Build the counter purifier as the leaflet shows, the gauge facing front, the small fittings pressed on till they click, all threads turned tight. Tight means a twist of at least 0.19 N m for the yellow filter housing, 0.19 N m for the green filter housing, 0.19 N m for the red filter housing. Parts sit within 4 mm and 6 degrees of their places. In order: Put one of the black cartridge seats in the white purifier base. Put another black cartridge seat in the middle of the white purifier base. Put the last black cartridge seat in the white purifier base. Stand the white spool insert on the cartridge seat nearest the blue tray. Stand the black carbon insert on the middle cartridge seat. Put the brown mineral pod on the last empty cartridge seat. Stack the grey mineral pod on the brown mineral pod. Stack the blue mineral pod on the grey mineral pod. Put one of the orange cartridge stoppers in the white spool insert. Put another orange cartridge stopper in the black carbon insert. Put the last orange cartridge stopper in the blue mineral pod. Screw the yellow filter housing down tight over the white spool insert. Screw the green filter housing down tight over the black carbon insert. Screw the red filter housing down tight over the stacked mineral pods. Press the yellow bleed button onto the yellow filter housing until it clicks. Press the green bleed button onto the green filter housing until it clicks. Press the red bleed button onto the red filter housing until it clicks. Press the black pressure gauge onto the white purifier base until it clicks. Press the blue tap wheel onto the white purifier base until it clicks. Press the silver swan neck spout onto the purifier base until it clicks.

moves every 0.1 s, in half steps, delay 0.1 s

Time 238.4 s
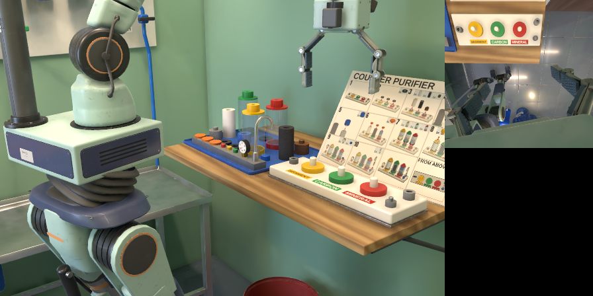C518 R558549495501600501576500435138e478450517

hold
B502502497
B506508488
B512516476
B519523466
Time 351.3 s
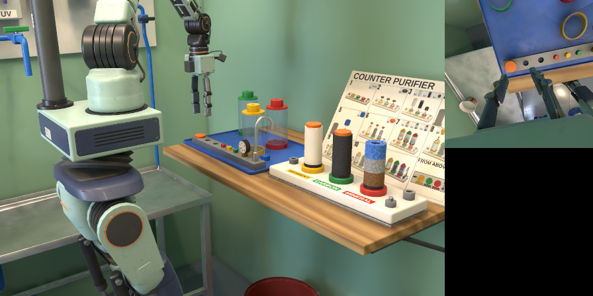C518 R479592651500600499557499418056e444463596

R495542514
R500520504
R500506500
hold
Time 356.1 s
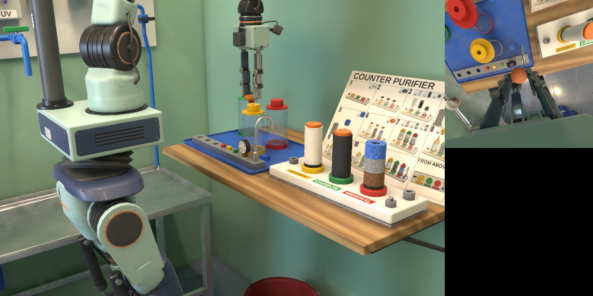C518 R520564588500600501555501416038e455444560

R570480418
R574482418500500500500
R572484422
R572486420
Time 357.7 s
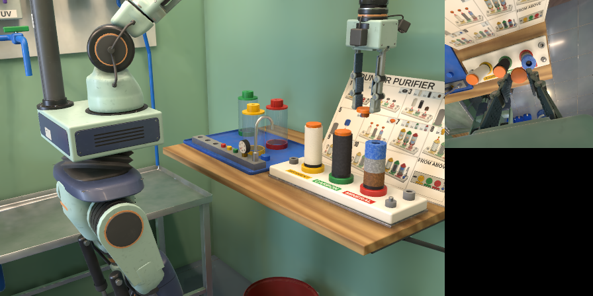C518 R582562517499600501555501416038e502469543

R513538485
R504520498
hold
R498500502
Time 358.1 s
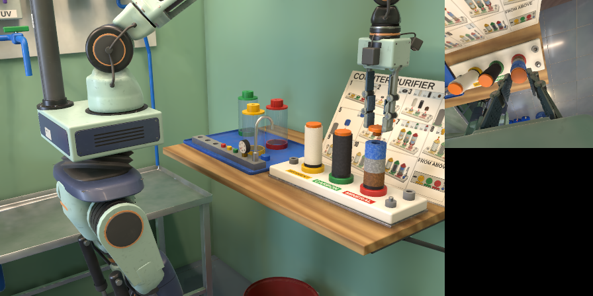C518 R586570512500600500555500416038e507475539

hold
R500502500
R498512500
R498524500
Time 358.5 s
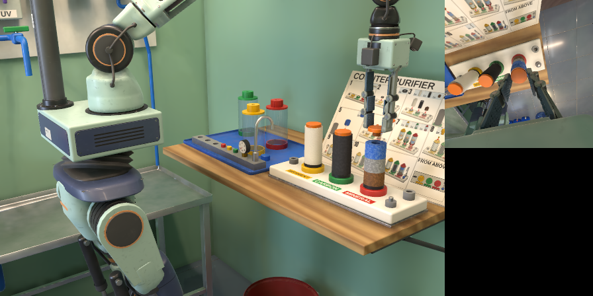C518 R585570512500600500555500416038e506475540

R498528500
R500526500
R500524500
R500526500
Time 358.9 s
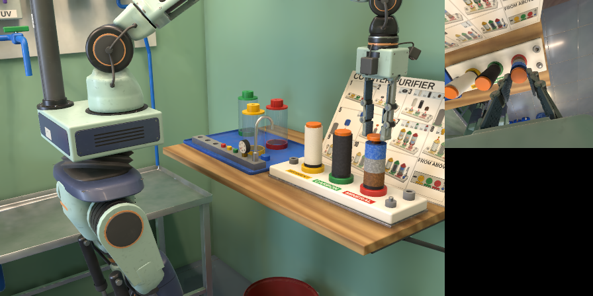C518 R585575512500600500554500416038e507476540

R500534500e510516505
R498536500e510516505
R498532500e508512503
R498528500
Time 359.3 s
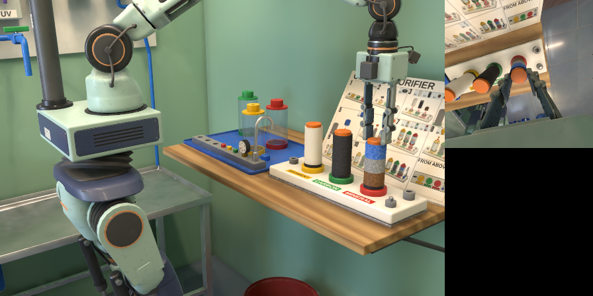C518 R585577512501600500554500416038e508478540

R498516500
R498504500
R498502500
hold
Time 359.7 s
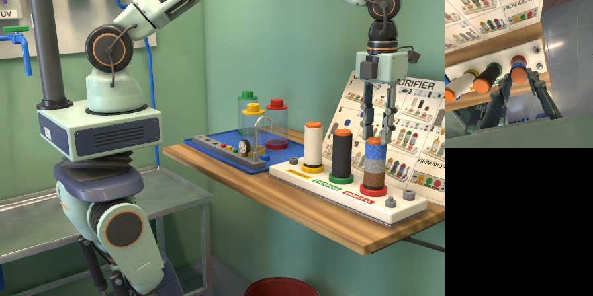C518 R585577512501600500554500416038e508477540

hold
R498502500500500502513
hold
hold
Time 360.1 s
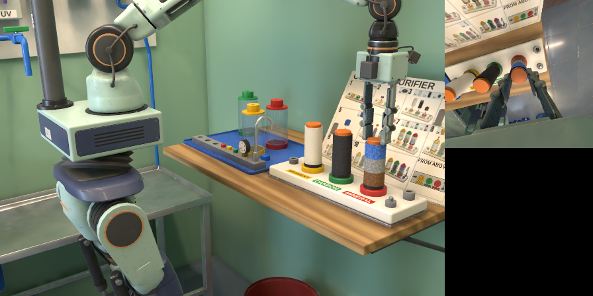C518 R585577512500600500554500416041e508477540

hold
hold
hold
R500490502
R498474504
